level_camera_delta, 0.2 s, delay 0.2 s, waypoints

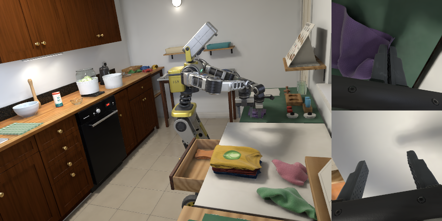R 437 604 1531, 1 100 0, 94 -1 -35, 60. L 580 676 1679, 7 97 21, -34 22 -91, 2. Base. Camera 1501, -4 31 95, 99 14 0

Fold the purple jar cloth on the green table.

R500500500500500500500 L498500490497500501498 B500500500
